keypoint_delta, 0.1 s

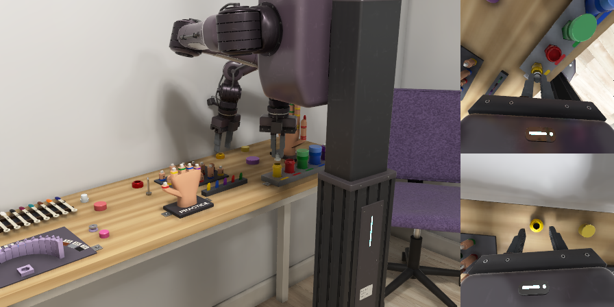R -35 559 1769, -15 98 12, 63 0 78, 49. L 145 510 1537, 0 100 0, 97 0 -24, 13. Base. Camera 1364, 0 31 95, 100 1 0

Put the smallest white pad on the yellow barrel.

R498506501 L500506500495499500504499498 B500500500
